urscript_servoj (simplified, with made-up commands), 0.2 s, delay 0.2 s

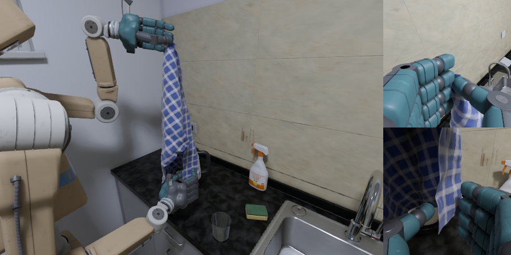R joints -18 -4 99 109 -21 -23, 523 -189 994, 97 23 0, 23 -97 0, 43, tips 0 -36 180, 43 33 183, 14 33 183, -14 33 183, -43 33 183. L joints 73 -4 116 26 -99 86, 543 -107 1601, 69 -70 -17, -72 -65 -26, 0, tips 0 22 176, 43 2 181, 14 2 181, -14 2 181, -43 2 181. Torso joints 672. Camera -59 -652 1515, 76 55 -34, 58 -81 -3
right: servoj([-0.3092, -0.0685, 1.7347, 1.9034, -0.3584, -0.4042])
right: rq_move(185)
right: set_thumb([0.000, -0.036, 0.180])
right: set_index([0.043, 0.033, 0.183])
right: set_middle([0.014, 0.033, 0.183])
right: set_ring([-0.014, 0.033, 0.183])
right: set_little([-0.043, 0.033, 0.183])
left: servoj([1.2664, -0.0689, 2.0332, 0.4583, -1.7256, 1.4949])
left: rq_move(255)
left: set_thumb([0.000, 0.022, 0.176])
left: set_index([0.043, 0.002, 0.181])
left: set_middle([0.014, 0.002, 0.181])
left: set_ring([-0.014, 0.002, 0.181])
left: set_little([-0.043, 0.002, 0.181])
set_torso([0.672])

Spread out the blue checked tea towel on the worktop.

right: rq_move(205)
right: set_thumb([0.000, -0.029, 0.180])
right: set_index([0.043, 0.026, 0.183])
right: set_middle([0.014, 0.026, 0.183])
right: set_ring([-0.014, 0.026, 0.183])
right: set_little([-0.043, 0.026, 0.183])
left: servoj([1.2664, -0.0686, 2.0321, 0.4584, -1.7247, 1.4950])
left: set_thumb([0.000, 0.007, 0.170])
left: set_index([0.043, 0.008, 0.178])
left: set_middle([0.014, 0.008, 0.178])
left: set_ring([-0.014, 0.008, 0.178])
left: set_little([-0.043, 0.008, 0.178])
